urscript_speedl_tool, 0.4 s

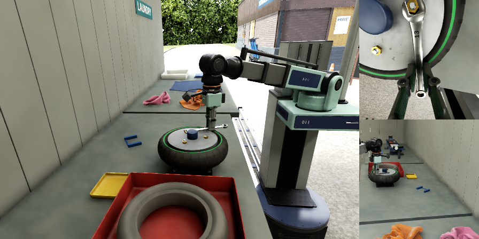R 108 306 721, 0 100 1, -19 -1 98, 12. Base. Camera 429, -1 36 93, 100 3 0

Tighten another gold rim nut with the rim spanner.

speedl(in_tool([-0.018, 0.014, -0.001, 0.00, -0.02, -0.07]), a=5)
rq_move(254)
set_base([0.001, 0.000, 0.002])
